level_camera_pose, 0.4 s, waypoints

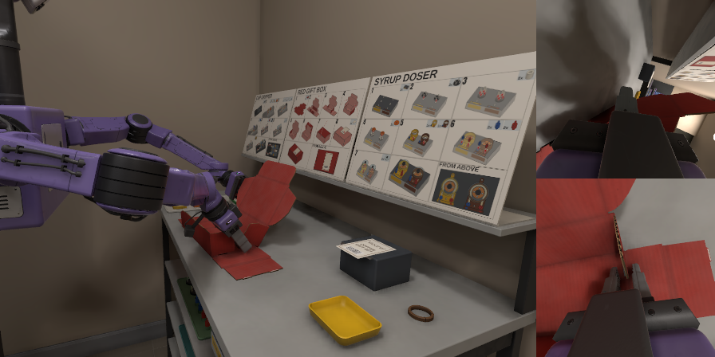R -64 344 854, 50 82 29, 50 0 -87, 25. L -48 284 1125, 69 42 -59, 31 -91 -27, 0. Base. Camera 1225, 0 18 98, 100 -2 0
R484586463550582529550500413025 L488571531569542441531409473000 B500500500

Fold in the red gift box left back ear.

R484589463551581529550500413025 L476559521558541430526409469000
